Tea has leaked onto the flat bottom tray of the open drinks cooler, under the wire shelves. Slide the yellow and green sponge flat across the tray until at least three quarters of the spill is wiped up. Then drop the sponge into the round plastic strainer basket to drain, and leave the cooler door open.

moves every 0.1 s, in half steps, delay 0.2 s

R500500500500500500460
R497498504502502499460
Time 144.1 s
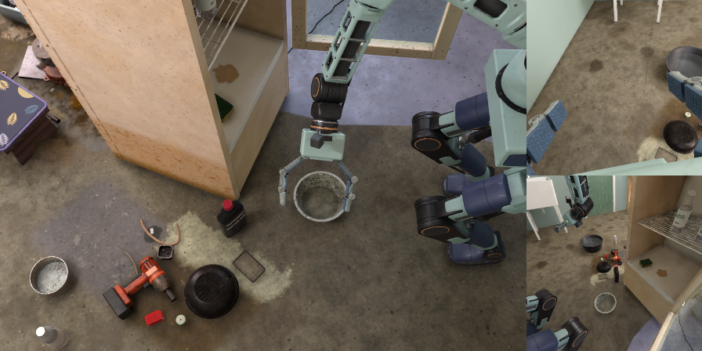C564 R511813381487555418401488508138e556697461

R492498507501506497460
R487494514504512495463
R478492523507518492500
R470488532509524488500
R464488538510528485500
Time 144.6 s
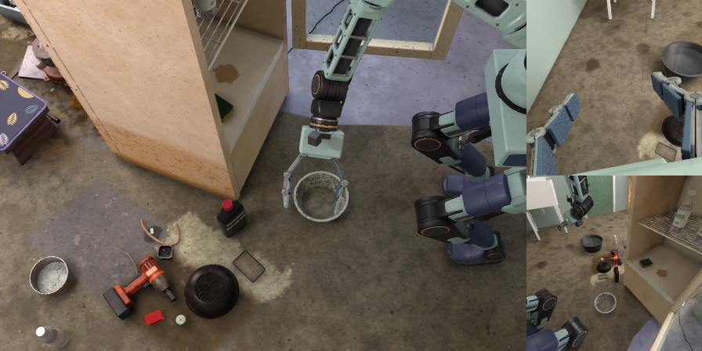C564 R509812383483558420401491514098e557695461

R464486538511530487500
R465488540511534487500
R467488541511534487500
R466488542511534487500
R467488541511534487500
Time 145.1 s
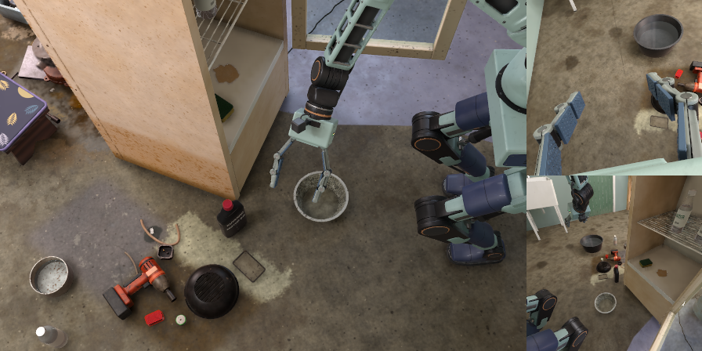C564 R500809393471568433409501541094e561686457

R470488541510532490500
R470488541510534490500
R471490543509534491500
R471492543509534491500
R474492544509536491500
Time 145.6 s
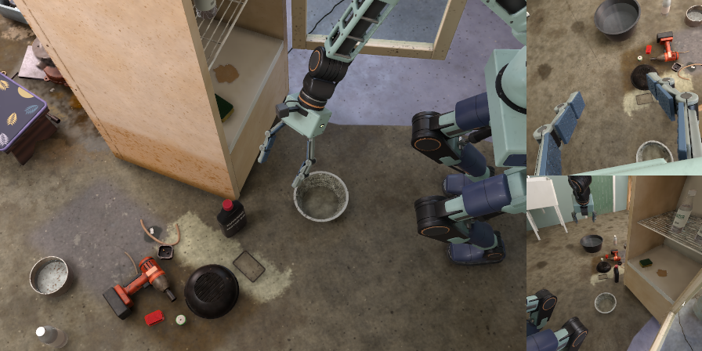C564 R491806405460578451427505568094e566679451

R474492544508536493500
R477492545509536495500
R478494546509536495500
R479494545507536496500
R481496549506536499500
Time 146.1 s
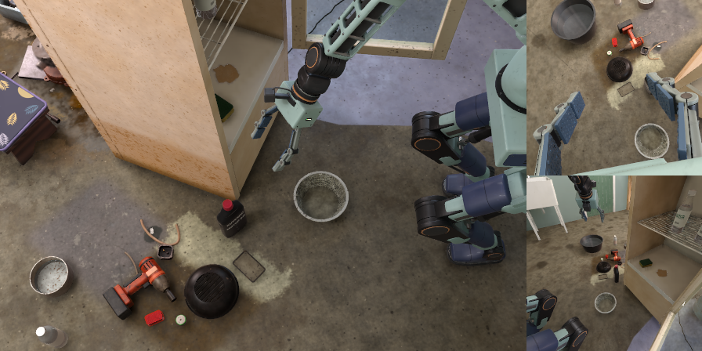C564 R484804417453584472454503589094e569675444

R484498550506536499500
R487498551507536501500
R486498549506536503500
R489502556506538503500e496504523
R492502552506536506500e495506541
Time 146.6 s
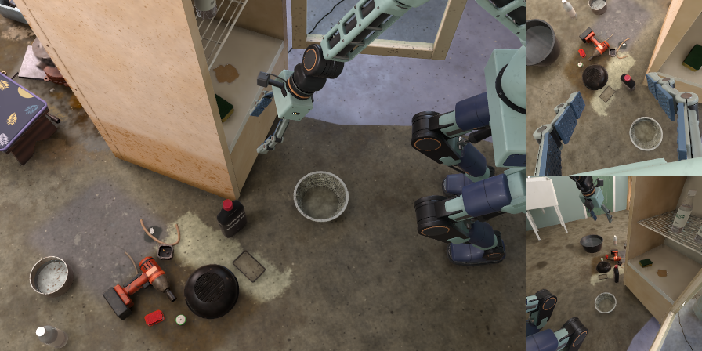C564 R479803430448585495486498599094e569673435

R495502553505534509500e494508540
R496502555506534511500e492510532
R500506555505534513500e490512524
R503508555506534515500e488516520
R506510553506532515500e486518517
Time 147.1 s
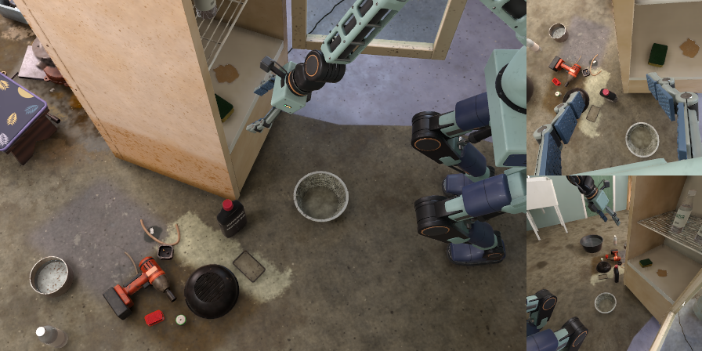C564 R477804445444581517520493598094e568675443

R509510554505532518500
R512512555504532520500
R514512551505530522500
R515512549507526521500
R515512544506522519500
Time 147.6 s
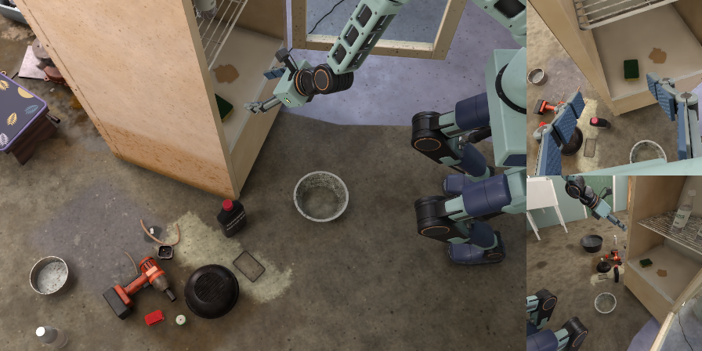C564 R480807460440570538549495587094e564681448

R514510534504518516500
R510506522503512510500
R504504511503506505500
hold
R501500502
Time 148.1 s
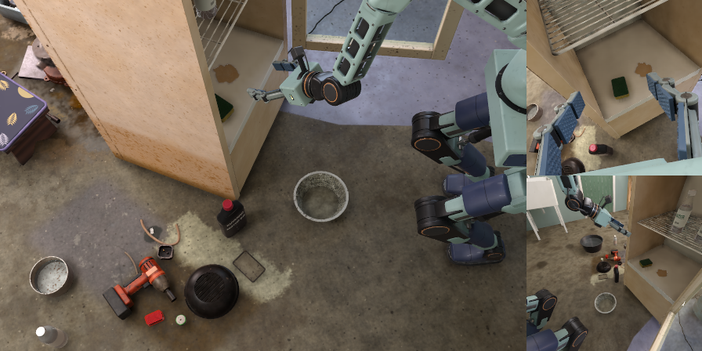C564 R483809469438559551563500577094e559687450

hold
hold
R500504500
R500510500e499510498
R500522500e501520497
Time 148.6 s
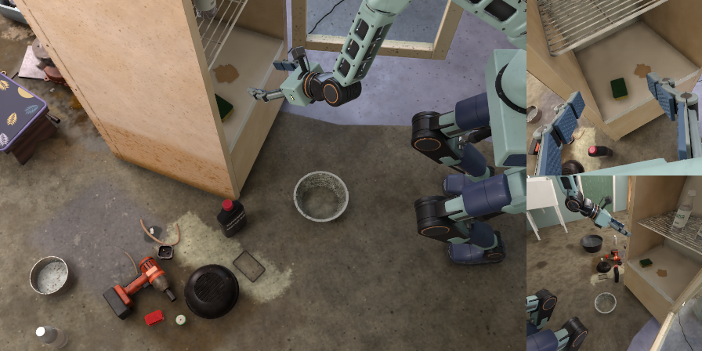C564 R483809470437559552564500577094e559687450

R500532500e502532499
R500540500e500540500
R500548500e496548500
R500552500e494550501
R500546500e498544501
